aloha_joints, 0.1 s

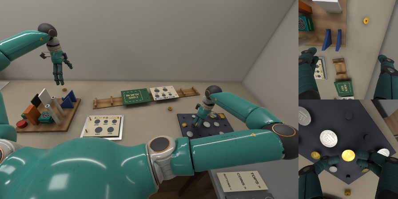R joints 97 125 -80 116 -73 74 55, 359 -501 31, -1 1 -100, -73 68 1, 36, tips 0 -27 129, 12 26 131, -12 26 131. L joints 138 65 -92 68 -69 99 32, 607 261 189, 0 0 -100, 100 0 0, 126, tips 0 83 140, 12 -82 142, -12 -82 142. Torso joints 354. Base. Camera -91 -154 651, 72 -9 -68, -6 -100 6
[2.402, 1.143, -1.601, 1.186, -1.206, 1.733, 0.553, 1.00, 0.000, 0.083, 0.140, 0.012, -0.082, 0.142, -0.012, -0.082, 0.142, 1.684, 2.184, -1.400, 2.019, -1.273, 1.292, 0.964, 0.29, 0.000, -0.027, 0.129, 0.012, 0.026, 0.131, -0.012, 0.026, 0.131, 0.354, 0.000, 0.000, 0.000]

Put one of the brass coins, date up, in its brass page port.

[2.402, 1.143, -1.601, 1.186, -1.206, 1.734, 0.553, 1.00, 0.000, 0.083, 0.140, 0.012, -0.082, 0.142, -0.012, -0.081, 0.142, 1.673, 2.175, -1.411, 2.022, -1.279, 1.270, 0.968, 0.29, 0.000, -0.027, 0.129, 0.012, 0.026, 0.130, -0.012, 0.026, 0.130, 0.354, 0.000, 0.000, 0.000]
